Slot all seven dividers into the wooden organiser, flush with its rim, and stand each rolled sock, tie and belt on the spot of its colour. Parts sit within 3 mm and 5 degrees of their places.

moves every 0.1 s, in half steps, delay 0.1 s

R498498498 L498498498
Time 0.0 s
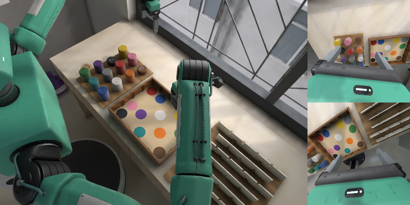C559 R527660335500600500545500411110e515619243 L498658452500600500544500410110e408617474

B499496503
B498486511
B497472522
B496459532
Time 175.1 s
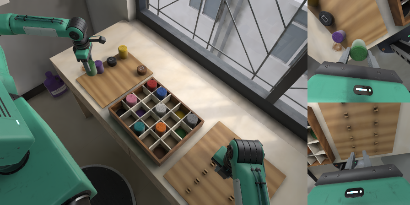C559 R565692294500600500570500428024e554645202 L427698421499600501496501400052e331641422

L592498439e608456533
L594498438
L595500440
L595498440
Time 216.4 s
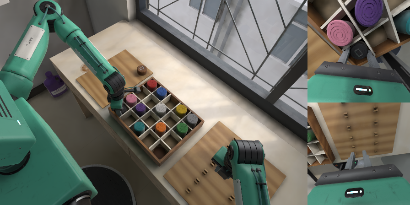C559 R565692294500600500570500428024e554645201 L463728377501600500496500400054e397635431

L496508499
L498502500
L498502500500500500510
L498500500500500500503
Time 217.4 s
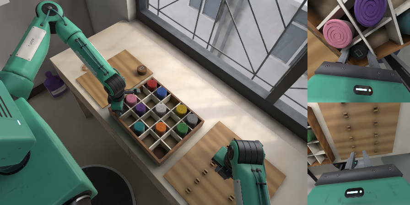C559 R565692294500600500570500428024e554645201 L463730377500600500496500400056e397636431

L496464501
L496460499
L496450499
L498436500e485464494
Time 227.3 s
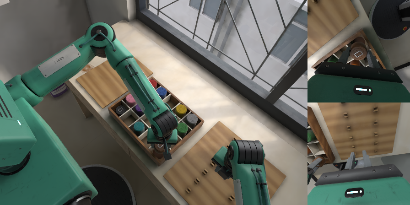C559 R565692294500600500570500428024e554645202 L512714325499600500400499504054e455631394

L496526501499500510500
L494530501500502512500
L494524499501502510500
L496516499501500506500
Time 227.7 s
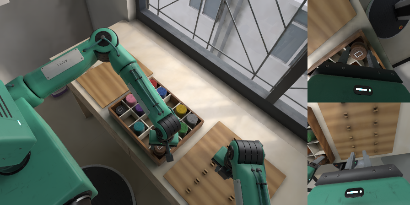C559 R565692294500600500570500428024e554645202 L511720325491600500400491505054e457636393

L498510500
L498508500
L500506500500500498500
L504504499499500496500
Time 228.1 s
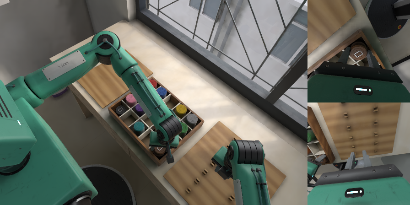C559 R565692294500600500570500428024e554645202 L511723325490599500401490504054e458638392

L502502500499500494500
L500504500501500492500
L500504500501500492500
L500506500499500494500e496494503
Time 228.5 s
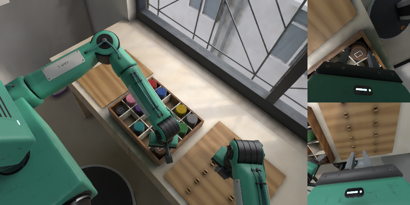C559 R565692294500600500570500428024e554645202 L512724325494600500400494504054e458639392

L498506500499500492500e498500502
L496506499499500492500e495500507
L496502499499500496500e498502502
hold
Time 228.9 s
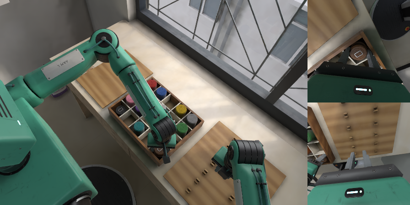C559 R565692294500600500570500428024e554645202 L512726325499600499400499504054e457638393

hold
hold
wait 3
L498504500
L498512500
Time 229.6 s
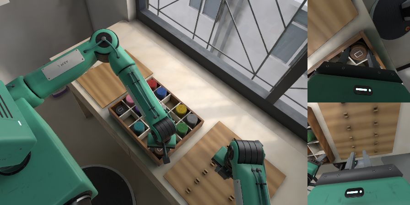C559 R565692294500600500570500428024e554645202 L512725325499600500400499504054e457638393

L496516499
L496516499
L498514498
L498508500
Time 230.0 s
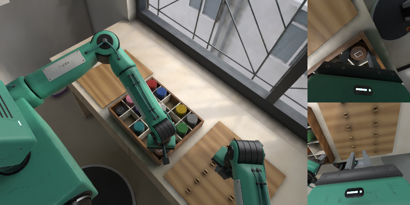C559 R565692294500600500570500428024e554645202 L511729325499600500400499504054e457640393

L498504500
L498502500500500500510
L498502500500500500503
hold
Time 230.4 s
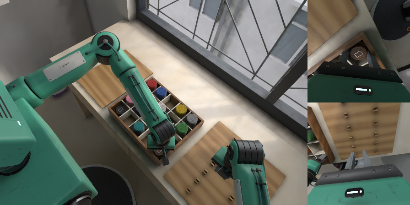C559 R565692294500600500570500428024e554645202 L511730325500600500400500504056e457640393

hold
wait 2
L498490498
L498478498
L498464498
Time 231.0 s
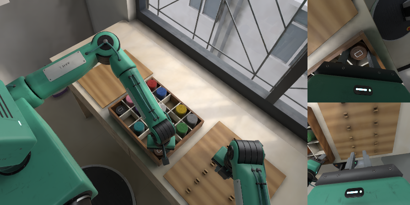C559 R565692294500600500570500428024e554645202 L511729325499600500400499504057e457640393

L498454498
L498444498e494466499
L496434499
L492416503
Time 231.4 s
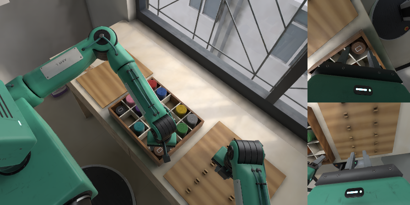C559 R565692294500600500570500428024e554645202 L511719325500600500400500504057e456635394

L484404514500500498506
L463416536e454450533
L441438557500500500507
L429460571
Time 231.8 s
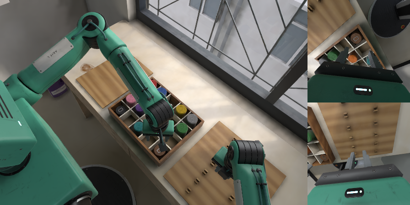C559 R565692294500600500570500428024e554645202 L506701330501600500400501504070e449624398

L424478575500500502507
L422486576e414490561
L422486576500502502507e407490557
L420484578e403498554
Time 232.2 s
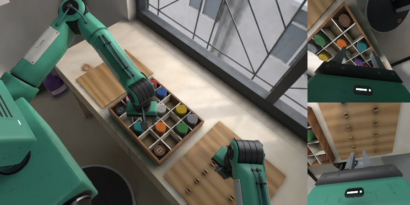C559 R565692294500600500570500428024e554645202 L490696347500600500400500504084e431621412

L422484578500500500507e396502551
L422484578e391504544
L422486576500500502507e390508538
L422486576e387512532
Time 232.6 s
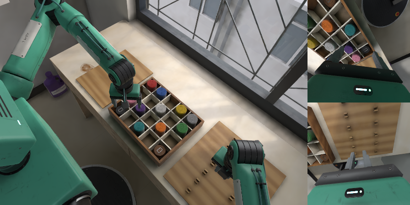C559 R565692294500600500570500428024e554645202 L474693364501600500400501505098e408620424

L422484578500500500506e386514522
L425484573e387516516
L431486568500500500504e396518509
L442490559
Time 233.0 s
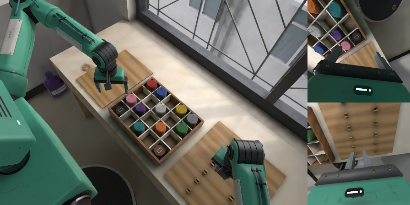C559 R565692294500600500570500428024e554645201 L458690381501600500400501505108e382623429

L454492545
L468494529
L480494517
L491496507
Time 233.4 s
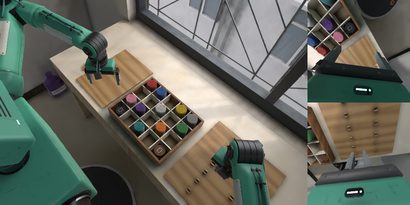C559 R565692294500600500570500428024e554645201 L450688390500600500400500505108e366627430

hold
hold
hold
hold
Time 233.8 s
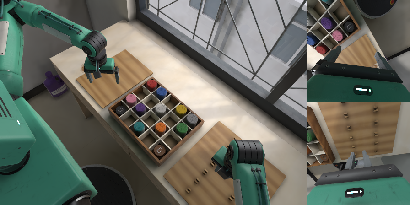C559 R565692294500600500570500428024e554645202 L449688390500600500400500505108e364627430

hold
hold
hold
hold
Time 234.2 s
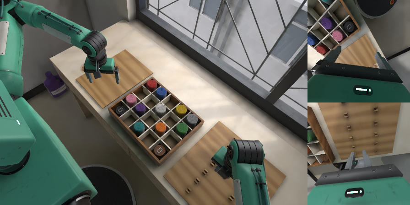C559 R565692294500600500570500428024e554645202 L449688390500600500400500505108e364627430

done
